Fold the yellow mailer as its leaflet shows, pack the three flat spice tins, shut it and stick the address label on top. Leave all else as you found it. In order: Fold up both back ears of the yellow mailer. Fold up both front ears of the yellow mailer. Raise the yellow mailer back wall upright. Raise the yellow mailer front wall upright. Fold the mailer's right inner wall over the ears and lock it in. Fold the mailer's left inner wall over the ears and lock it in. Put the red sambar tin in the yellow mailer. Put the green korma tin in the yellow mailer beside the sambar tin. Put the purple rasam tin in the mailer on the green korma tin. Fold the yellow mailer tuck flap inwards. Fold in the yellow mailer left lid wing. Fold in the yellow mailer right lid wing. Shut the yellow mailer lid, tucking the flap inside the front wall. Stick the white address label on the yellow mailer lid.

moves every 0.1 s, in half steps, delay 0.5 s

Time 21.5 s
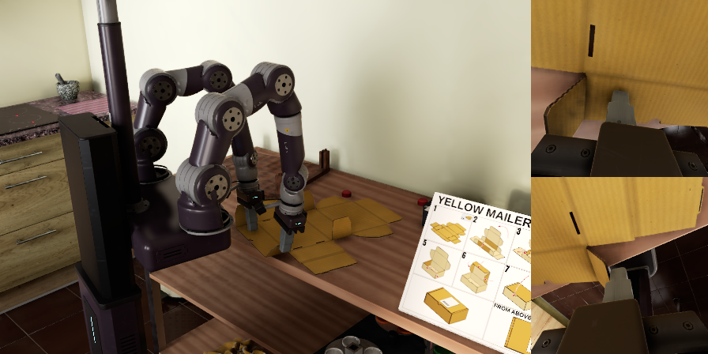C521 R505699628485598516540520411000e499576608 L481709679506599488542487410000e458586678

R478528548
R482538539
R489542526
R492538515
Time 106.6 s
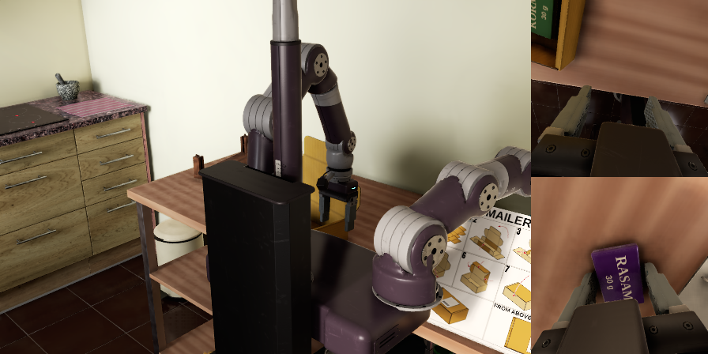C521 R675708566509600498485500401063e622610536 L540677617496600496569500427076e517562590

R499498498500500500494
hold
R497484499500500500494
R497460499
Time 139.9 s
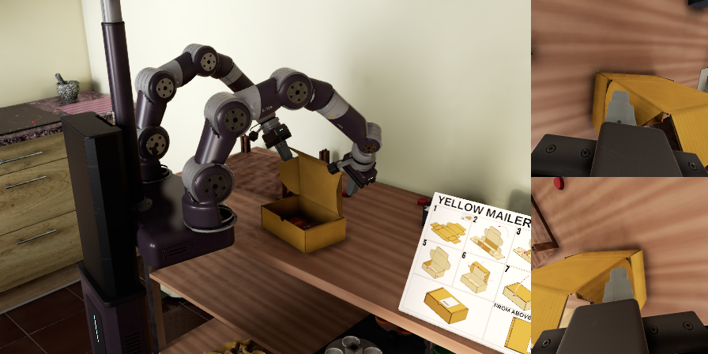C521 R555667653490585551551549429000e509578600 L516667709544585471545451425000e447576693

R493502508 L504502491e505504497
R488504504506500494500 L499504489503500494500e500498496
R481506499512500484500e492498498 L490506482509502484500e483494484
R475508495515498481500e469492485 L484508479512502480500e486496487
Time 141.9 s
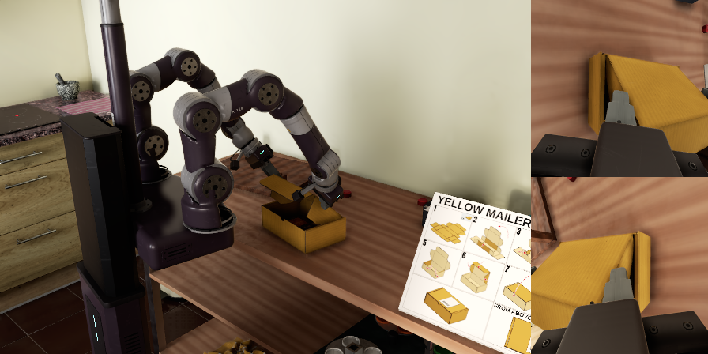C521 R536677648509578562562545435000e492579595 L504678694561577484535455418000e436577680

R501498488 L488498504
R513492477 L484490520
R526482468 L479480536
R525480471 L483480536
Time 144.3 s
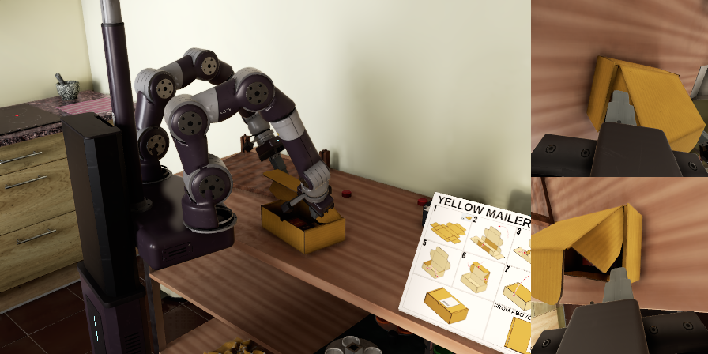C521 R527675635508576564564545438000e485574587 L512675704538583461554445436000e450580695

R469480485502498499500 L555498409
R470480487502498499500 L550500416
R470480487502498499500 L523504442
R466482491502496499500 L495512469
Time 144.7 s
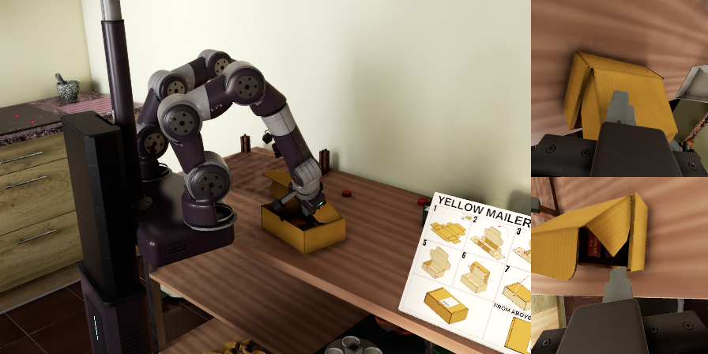C521 R522672632508575565566545440000e482571586 L522673696532583455559445441000e457580694

R448484521 L479522486
R433486557 L479528491
R432496580500500500500 L488530495
R440506591500500500500 L495530498
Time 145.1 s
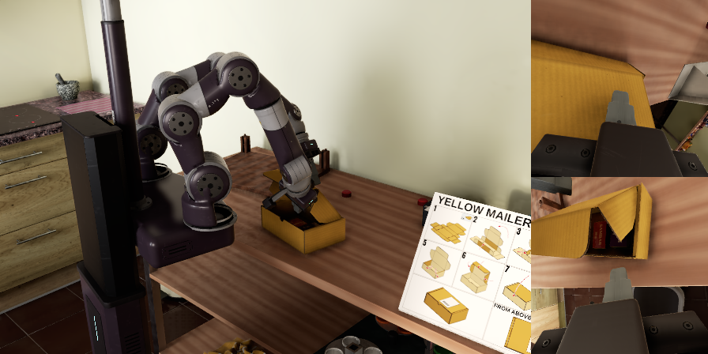C521 R516668629508574566567545441000e479565584 L533673678532583455560445442000e464581685

R456516599 L500528500
R469526599 L501526502
R486534571 L501518502
R499538537
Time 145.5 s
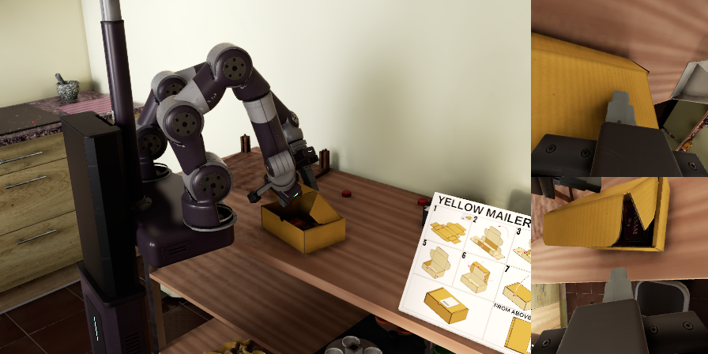C521 R505665636508574567568545442000e475560585 L530678675533583455559444442000e464582683

R513534520
R520528516
R524520514
R521514514
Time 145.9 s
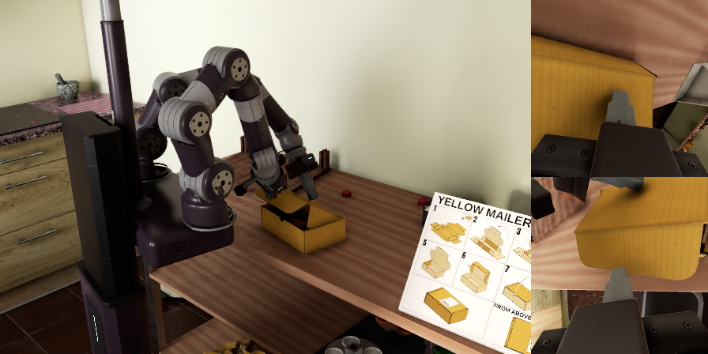C521 R497670656508574567568545442000e473563594 L530683675533583455560444442000e466586684

R520512512
R521510514
R520508512
R517508511
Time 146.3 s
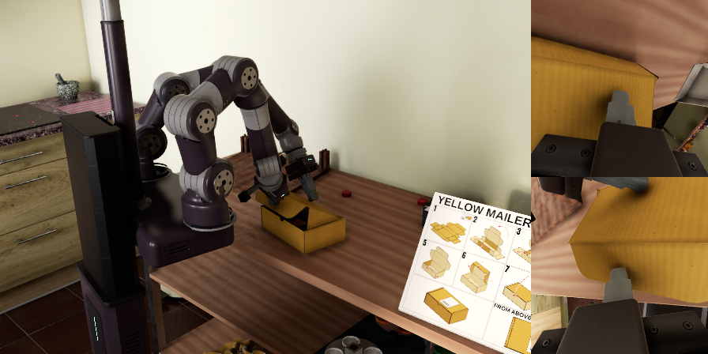C521 R500676660507574567568546442000e477570601 L530684675533583455560444442000e466586684

R508516507 L493506495
R498526501 L490510494
R494532497 L490514494
R490532494 L490516494
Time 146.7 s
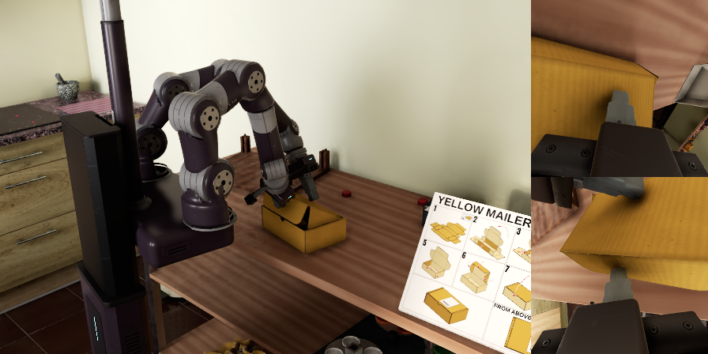C521 R504680663507574567568546442000e482573605 L531684675534583455559444442000e466586684

R489520492 L490518494
R492506493499500498500 L490518494
L493514495
R498498501
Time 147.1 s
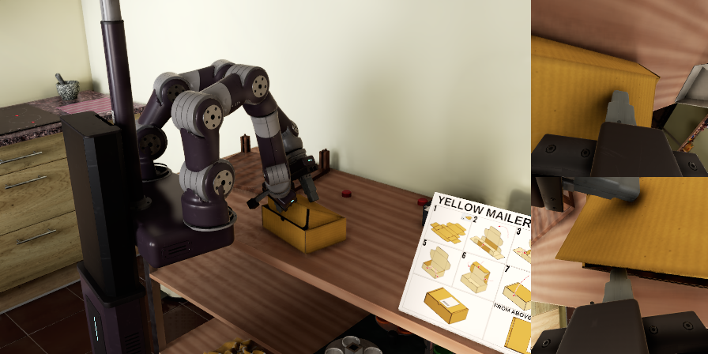C521 R505684664507574567568546442000e483576606 L530685675534583455559444442000e466587684

hold
hold
R496496497 L495510498
R491494491 L496514500
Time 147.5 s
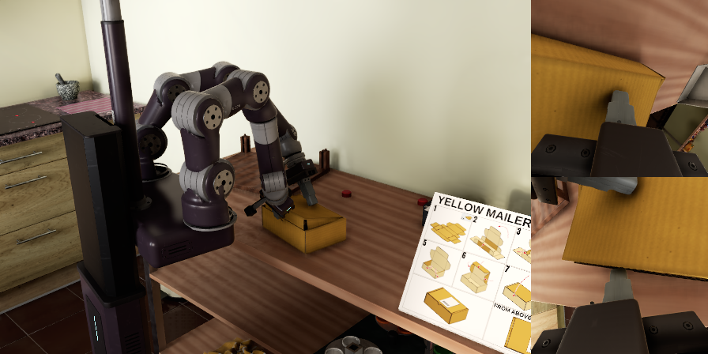C521 R503688662507574566568545442000e484579607 L529687674534583455559444442000e466588684

R486492478e496492488 L496516500
R485490463 L498514501
R498484451 L498514501
R513482441 L498516501
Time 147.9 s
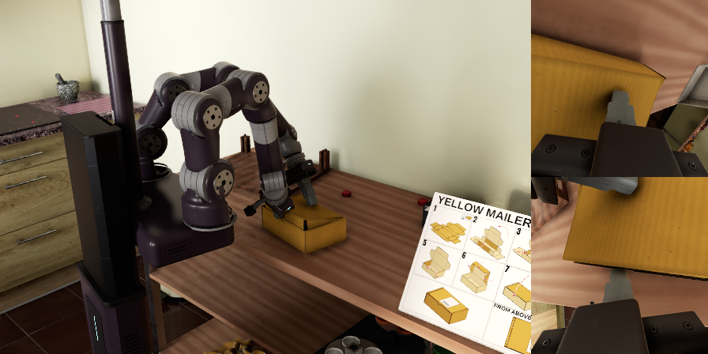C521 R503688662507574566568545442000e483580607 L529687674534583455559444442000e466588684

R526476438 L498516501
R533474439 L498518501
R536476440
R534478445501500502500
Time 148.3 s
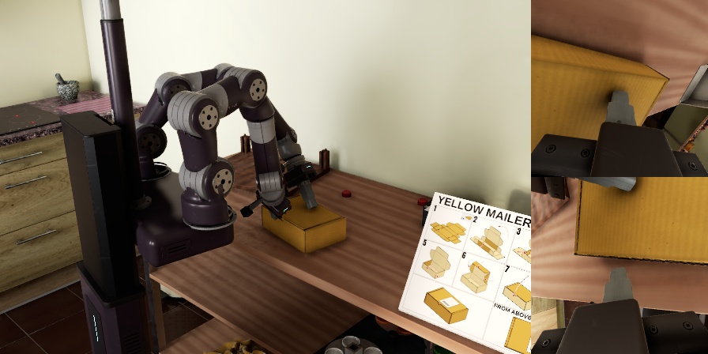C521 R501686657508574567568545442000e482578604 L529690674534583455559444442000e467590685

R524486464
hold
hold
Re519490510
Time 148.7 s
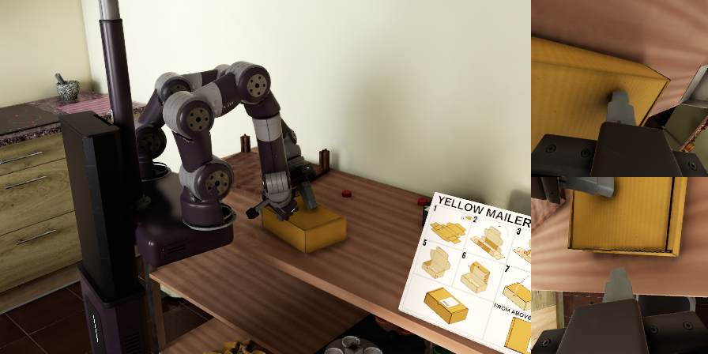C521 R506681643508574567568545442000e485573596 L529690674534582455559444442000e468591685

Re518490508
Re515494506 Le504512500
hold
hold
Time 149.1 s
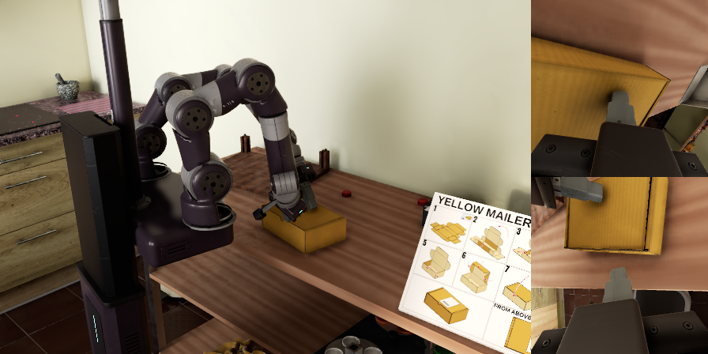C521 R510679637507574567568546443000e487570591 L529690674534582455559444442000e467591685

hold
hold
R504500503
R505500504
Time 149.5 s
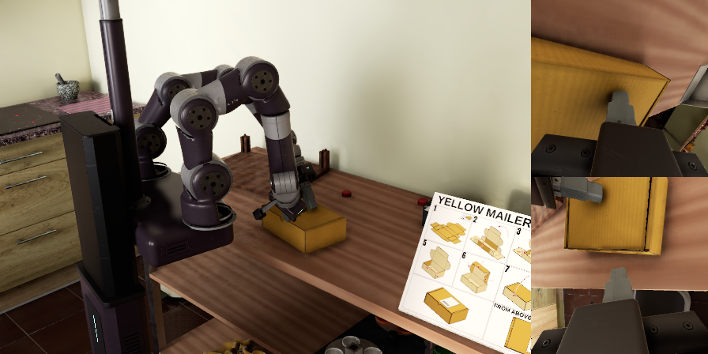C521 R510679637507574567568546442000e490569592 L529690674534582455558443442000e467591685

hold
R502500504
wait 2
R509500486486502503500 L496498500
R519498472472506506500 L489480501503500505500
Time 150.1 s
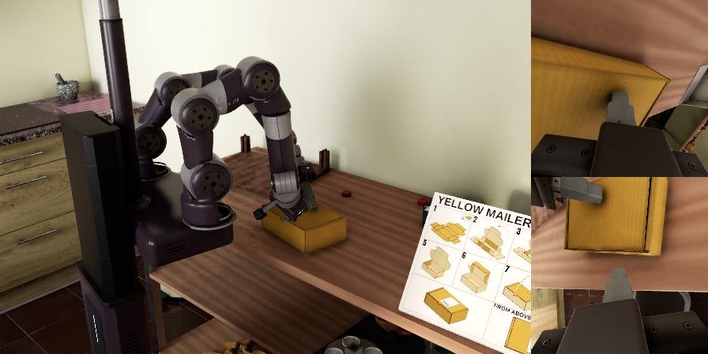C521 R510679637507574567568546443000e490570592 L529690674534582455558443442000e467591685

R524496464464506508500 L457472509509504509500
R519496460464506508500 L419472519516508512500
R518496458464506508500 L392476522519510515500
R521496459464508508500 L385480523522510515500
R524496460464506508500 L386484530523510517500
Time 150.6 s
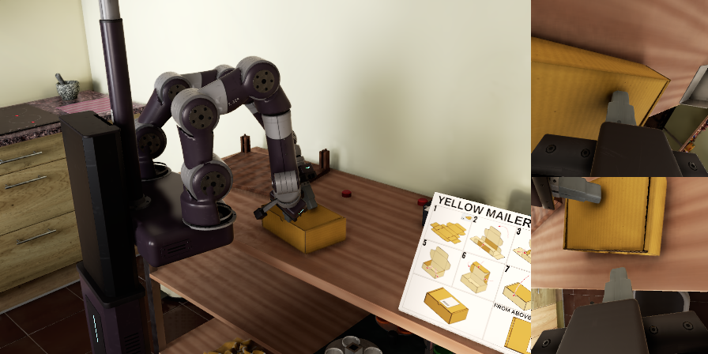C521 R511679636507576565567544441000e490569592 L529690675534582455559444442000e467590685

R522496461464506508500 L390486537522510520500
R523496463465506507500e513490516 L394484544522512520500
R521496464465506507500 L399484552523512517500
R521494459465506507500 L401482560523512517500
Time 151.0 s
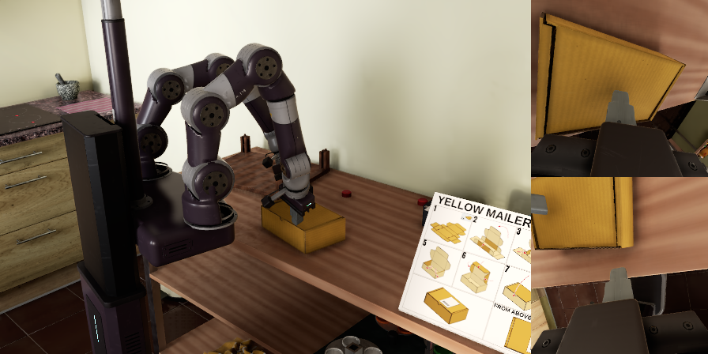C521 R516678629504590543562532428000e492561594 L515685678526588462560454435000e460580683

R521492459464506506500 L402482567524510519500
R516496471474506503500 L406482569524510519500
L410482569523510517500
L438488545516508512500
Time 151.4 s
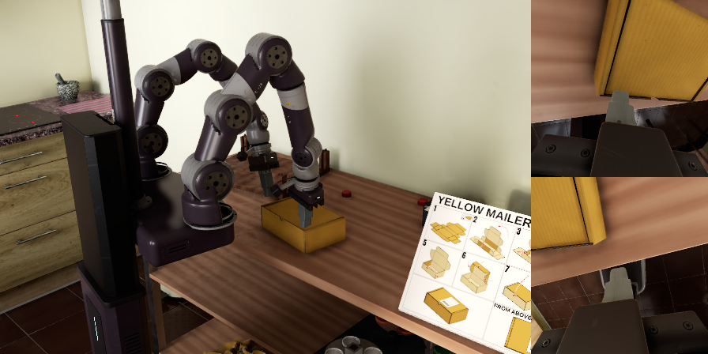C521 R521678621499598520557517420000e497557598 L493682685513596475559472425000e450570682

L473494517
R499498498
L500498500502500504500
hold
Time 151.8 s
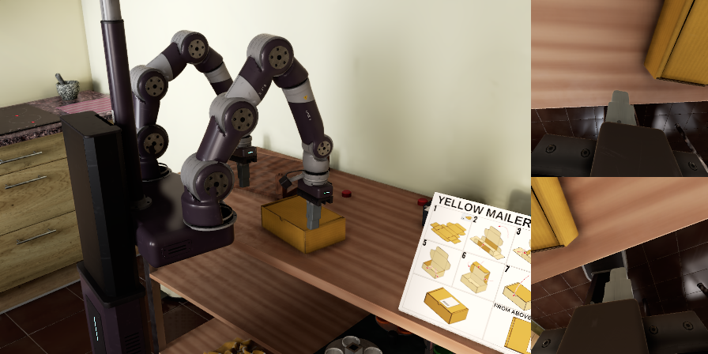C521 R525676614495600498553501415000e498558600 L474679699501599490555491417000e440564683

hold
hold
hold
R496498497 L497500499
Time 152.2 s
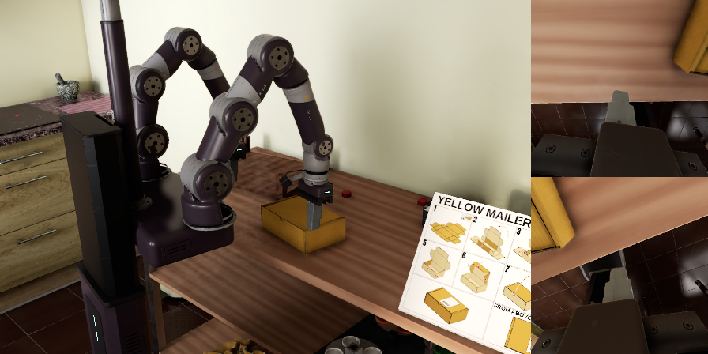C521 R525677613495600497553500415000e498558600 L466677705496600496553499415000e437562683

R495498496 L497500499
R495498496
hold
L497498499
hold
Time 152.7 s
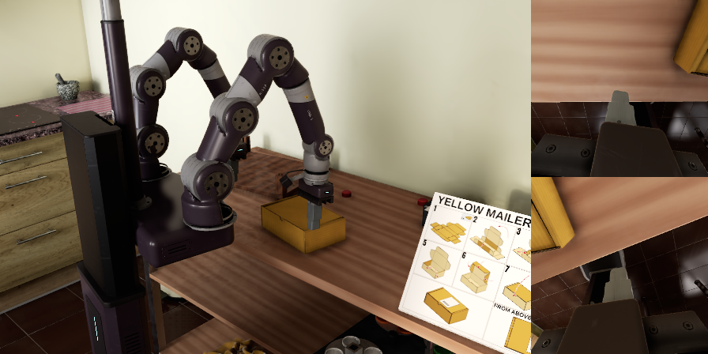C521 R525676613495600497553500415000e498558600 L466677705495600497553500415000e438562683

hold
R510502501501502497500
R535508511503510489500
R573516522507520480500
R611522533512532471500
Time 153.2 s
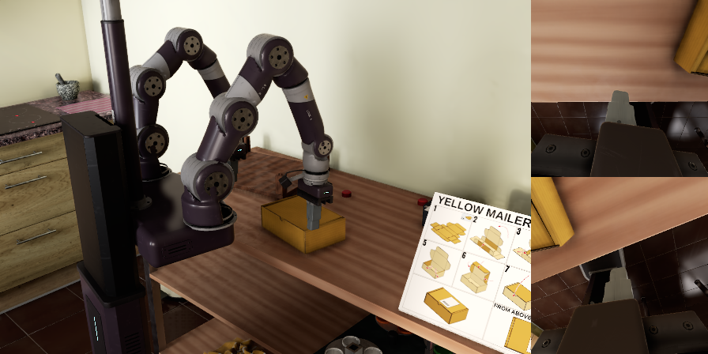C521 R525676613495600497553500415000e498558600 L466677705495600497553500415000e438562683

R646526546519542460500
R673528559532552453500
R688522567544556451500
R694514573556556452500
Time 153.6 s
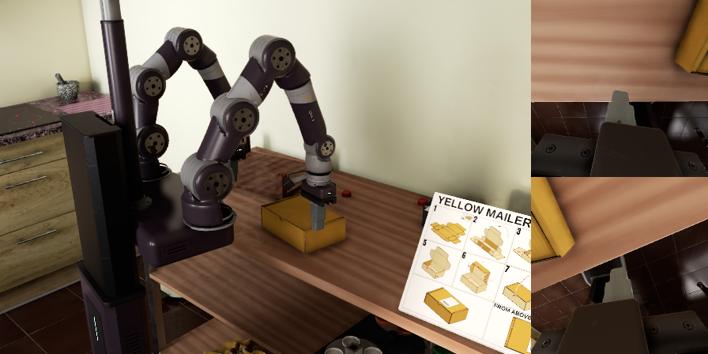C521 R532678615502600499546498411000e501560601 L466677705495600497553500415000e438562683

R691506576568554454500
R673498580581548461500
R648490577589540470500
R618486571591528478500
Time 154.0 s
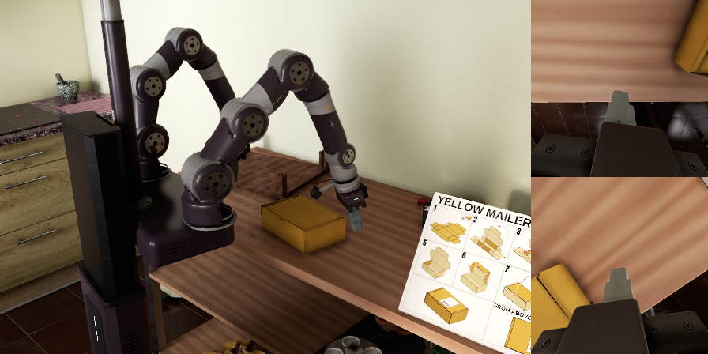C521 R561684625528595510519505402000e510568604 L466677705495600497553500415000e438562683

R585482561588518486500
R557482551583508494500
R533484539572500500500
R515488528558496503500
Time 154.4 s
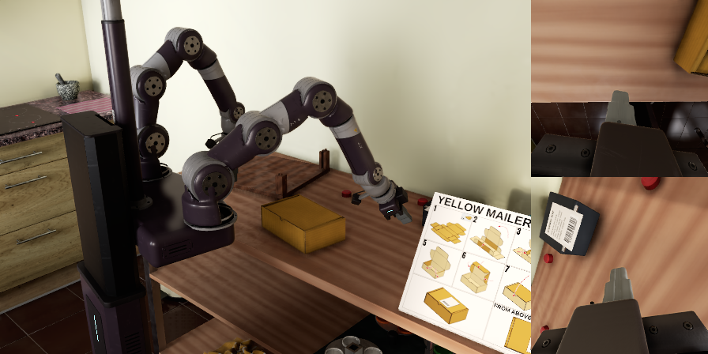C521 R602685643563567539489558419000e526591606 L466677705495600497553500415000e437562683

R506490519543496504500
R499492512529496503500
hold
Re496516497
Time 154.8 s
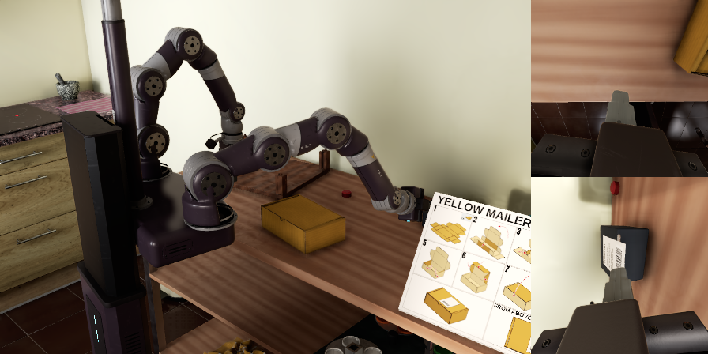C521 R615682653569538561487590459000e532605605 L466677705495600497553500415000e437562683

Re494514497
hold
R498498501502500499534
R504510503504500495500
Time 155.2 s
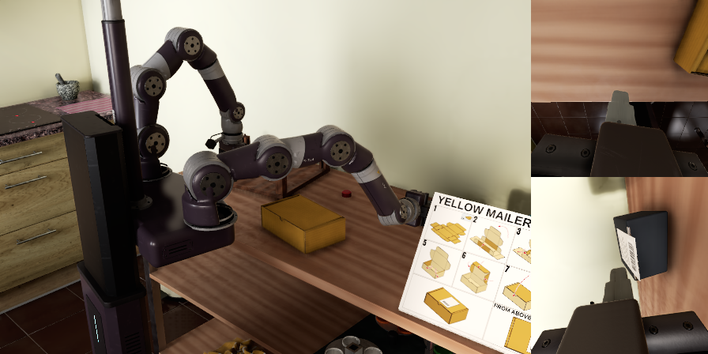C521 R616681657566521572485598484000e535616603 L466677705495600497553500415000e437562683

R510528506508500493500
R515536510509500491500
R518532513509500491500
R517520516
R517510518
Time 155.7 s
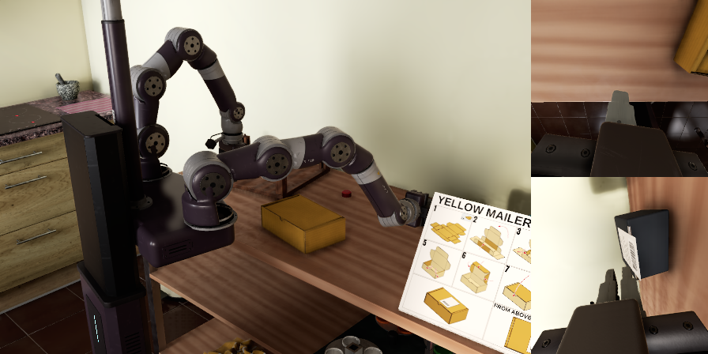C521 R617681657566520572486598485025e535616603 L466677705495600497553500415000e437562683

R518502520
R518502520
R510500515
R504498507
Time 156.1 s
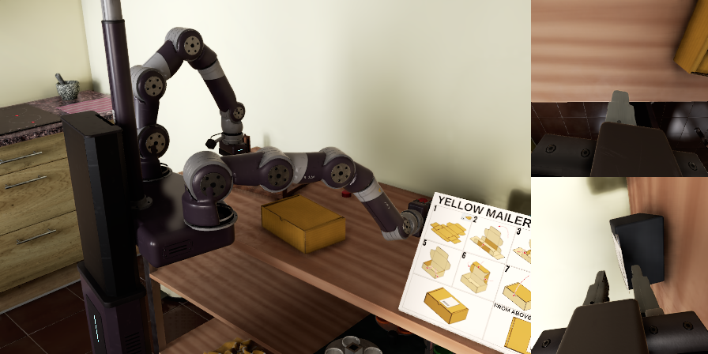C521 R621689660567512573492599491034e535633603 L466677705495600497553500415000e437562683

hold
hold
hold
hold
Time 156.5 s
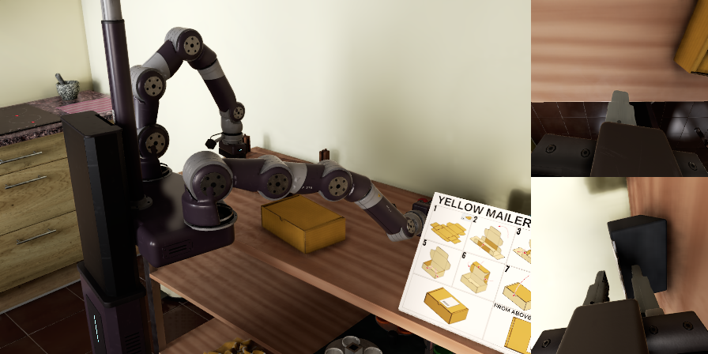C521 R625690664567512573492599491034e534640605 L466677705495600497553500415000e437562683

R497498499502500499466
hold
R497498499500500500500
hold
R496496497
R494484497
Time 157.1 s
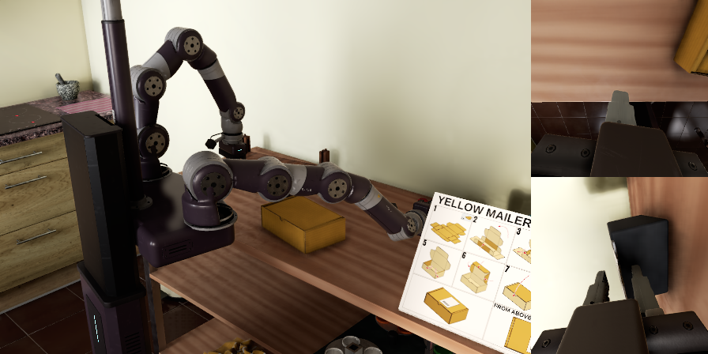C521 R625690664567512573492599491034e533641605 L466677705495600497553500415000e437562683

R492468493
R488458491
R490446490
R488438491
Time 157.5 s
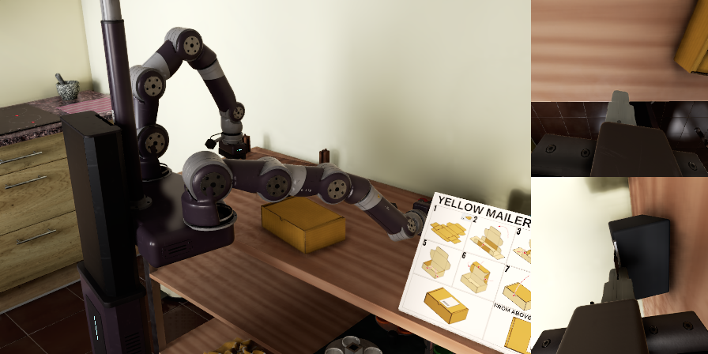C521 R625689664567511573493599491000e533641605 L466677705495600497553500415000e437562683

R485426492
R471424502500498500500
R451436515498496501500
R426462535498492501500
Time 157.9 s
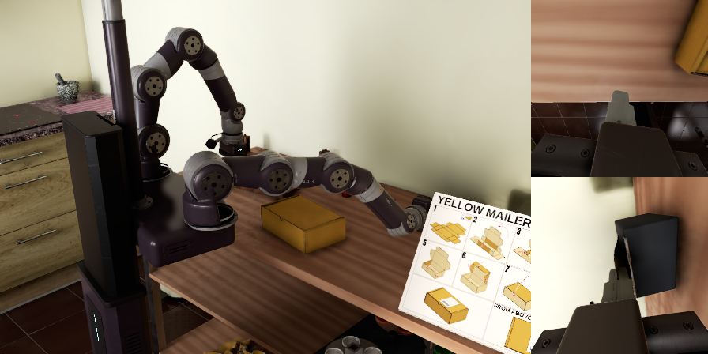C521 R624684663567512573492599491000e535632605 L466677705495600497553500415000e437562683

R409486551498490501500
R402498558496488502500
R400498559496488502500
R402498558496488502500
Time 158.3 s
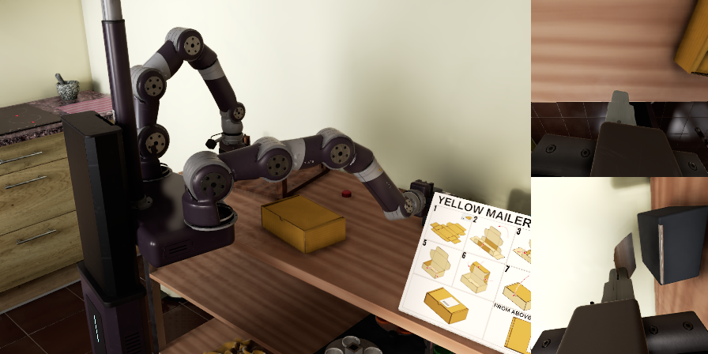C521 R619669662567512573492599491000e534611605 L466677705495600497553500415000e437562683

R402498558496490502500
R401498556496490502500
R401498556498488501500
R402498558498488501500
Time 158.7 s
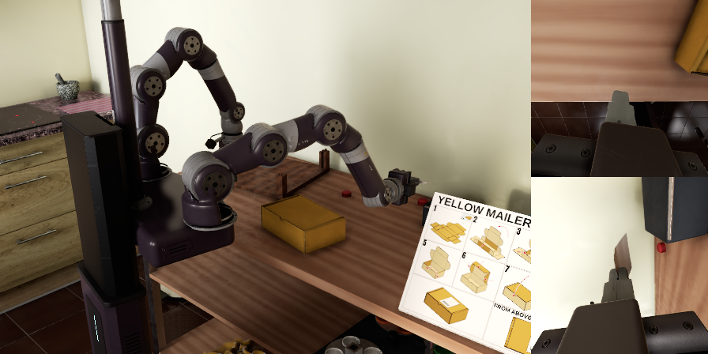C521 R601667672562515577491599488000e528601612 L466677705495600497553500415000e437562683

R402498555496488502500
R401498556496488502500
R401498556498490501500
R402498555499490503500
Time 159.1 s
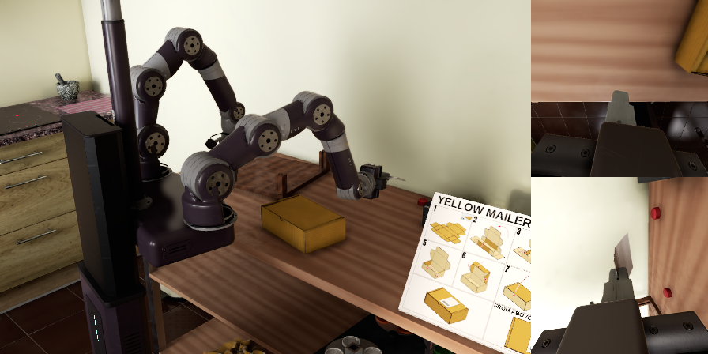C521 R581667684556517581491598485000e520595621 L466677705495600497553500415000e437562683

R402498555496488502500
R403498552496488502500
R403498552496490502500
R401498553496490502500
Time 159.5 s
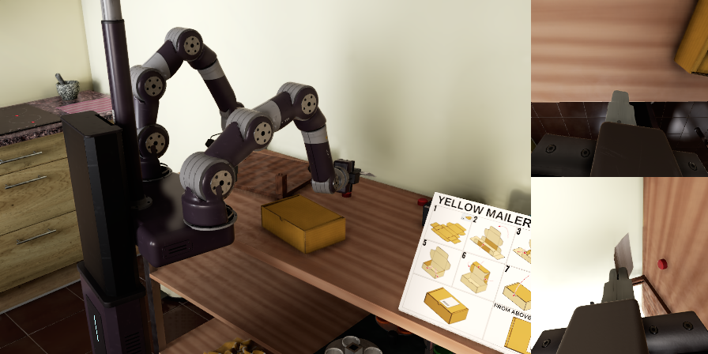C521 R563667694550519584491598483000e513592628 L466677705495600497553500415000e437562683

R414498547498490501500
R450498525
R485498506
hold
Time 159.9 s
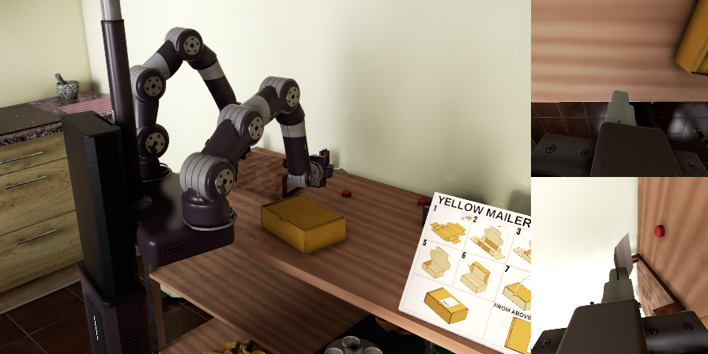C521 R540667707543522587491598480000e499589638 L466677705495600497553500415000e437562683

hold
hold
hold
hold
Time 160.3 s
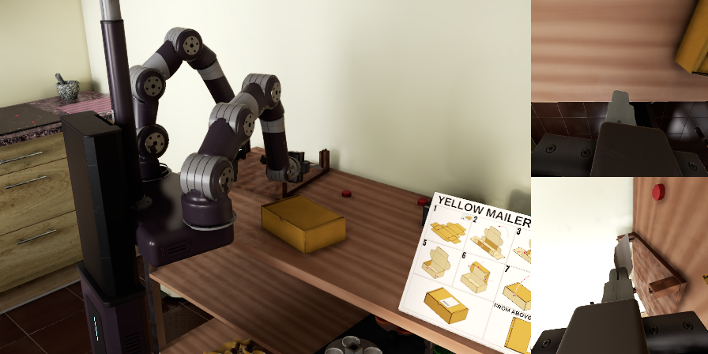C521 R526667715539524589491597478000e492589642 L465677705495600497553500415000e437562683

hold
hold
B498502496
B493506485
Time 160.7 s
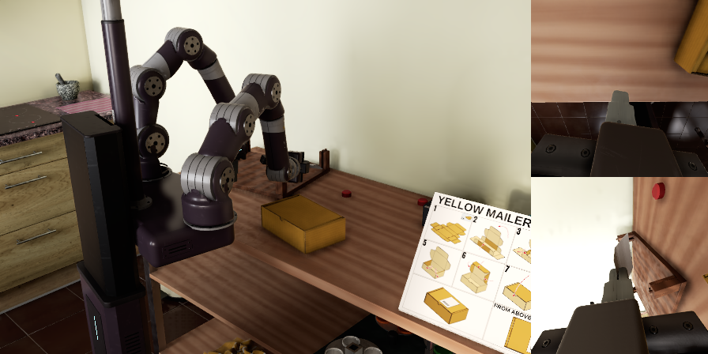C521 R526667715539523589491597478000e492589642 L466677705495600497553500415000e437562683

R498496496 B486513471
R496494497500500500500 B479519457
R493496499 B474525445
B470529436
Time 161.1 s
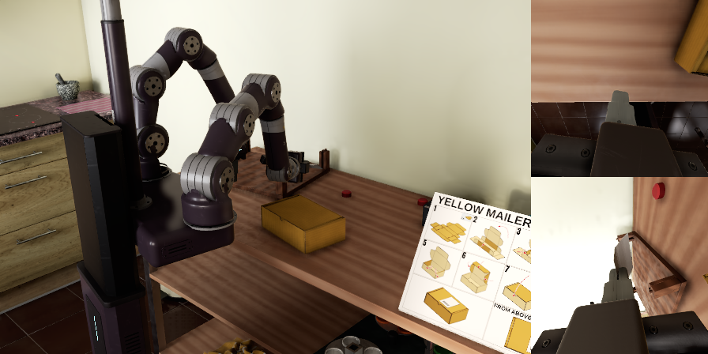C521 R526667715539523589491597478000e492589642 L466677705495600497553500415000e437562683

B467532428
B465534424
B464536422
B465535424
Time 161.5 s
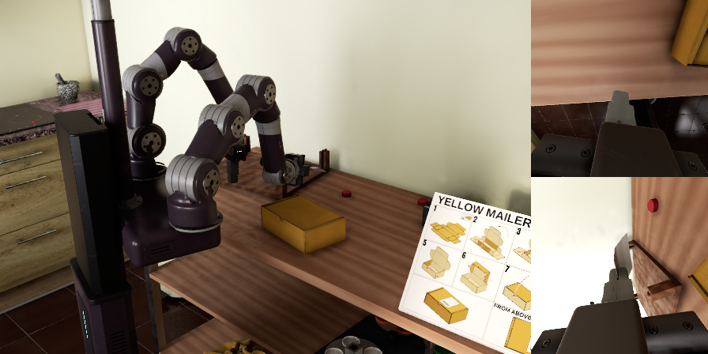C521 R527666704549524584488597480000e484588635 L466677701495600498543500410000e435562682

B467532428
B469529434
B473526443
B479520455
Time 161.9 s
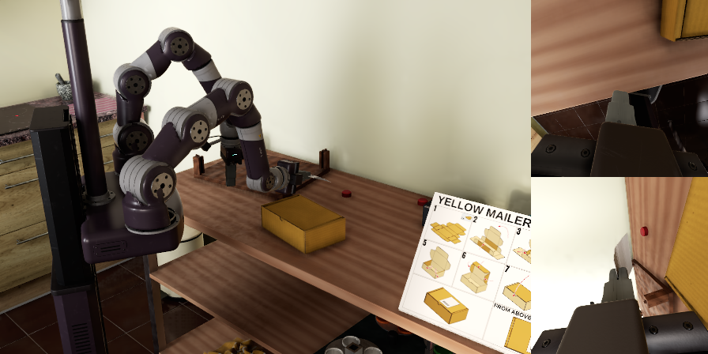C521 R526667687564524573485597482000e473589628 L465677695494600499525500403000e432562683

B485514467
B491508481
hold
hold
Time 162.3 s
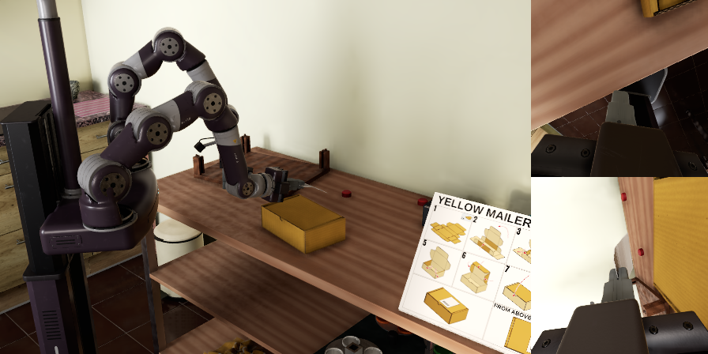C521 R520666669577524559481597485000e456589622 L462677689494600500505500400000e427562684

hold
hold
hold
hold
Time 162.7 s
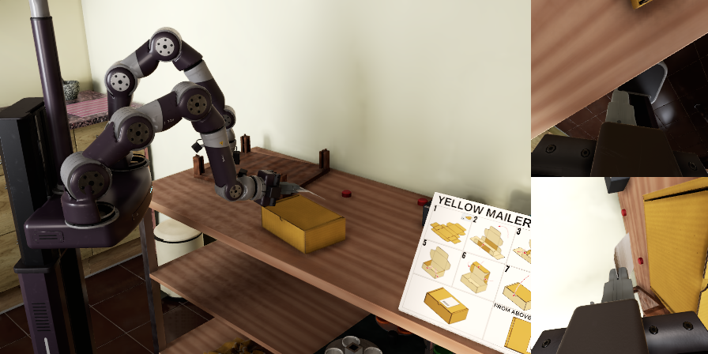C521 R517666662582524552480597487000e448589620 L461677687494600500496500400000e425562684

hold
hold
R497518499 L542502493493490495500
R495536503 L586504487483478489500
